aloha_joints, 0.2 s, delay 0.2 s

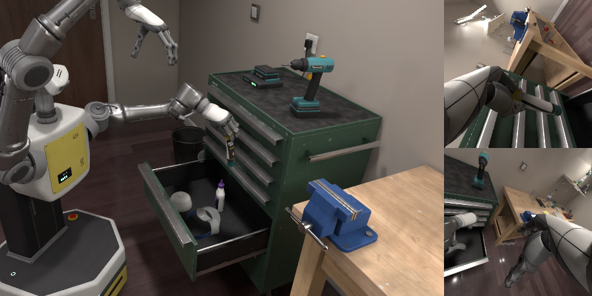R joints 155 39 -101 43 -59 102 -144, 488 1 856, 0 0 -100, 100 0 0, 104, tips 9 -10 133, 25 112 135, 7 113 135, -11 113 131. L joints 68 61 -38 122 43 -87 29, 688 247 511, 48 32 -82, -83 46 -31, 6, tips 17 -38 134, 25 -60 136, 7 -62 135, -11 -54 131. Torso joints 340. Camera 972 -961 1163, -22 84 -49, 95 30 8
[1.195, 1.069, -0.660, 2.129, 0.747, -1.524, 0.512, 0.06, 0.017, -0.038, 0.134, 0.025, -0.060, 0.136, 0.007, -0.062, 0.135, -0.011, -0.054, 0.131, 2.711, 0.674, -1.762, 0.754, -1.033, 1.783, -2.513, 1.00, 0.009, -0.010, 0.133, 0.025, 0.112, 0.135, 0.007, 0.113, 0.135, -0.011, 0.113, 0.131, 0.340]

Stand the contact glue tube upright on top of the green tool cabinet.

[1.452, 1.081, -0.629, 1.997, 0.909, -1.689, 0.467, 0.00, 0.017, -0.051, 0.131, 0.024, -0.051, 0.133, 0.006, -0.060, 0.134, -0.011, -0.053, 0.131, 2.711, 0.674, -1.762, 0.753, -1.033, 1.783, -2.513, 1.00, 0.009, -0.010, 0.133, 0.025, 0.112, 0.135, 0.007, 0.113, 0.135, -0.011, 0.113, 0.131, 0.340]
